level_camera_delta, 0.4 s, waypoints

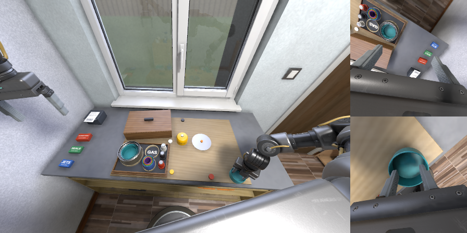R 371 721 229, 0 100 0, 78 0 -62, 46. L -413 255 257, 0 100 0, -98 0 -22, 110. Base. Camera 777, 0 72 69, 100 0 0

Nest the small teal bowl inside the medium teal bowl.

R500519501500500500513 L500500500
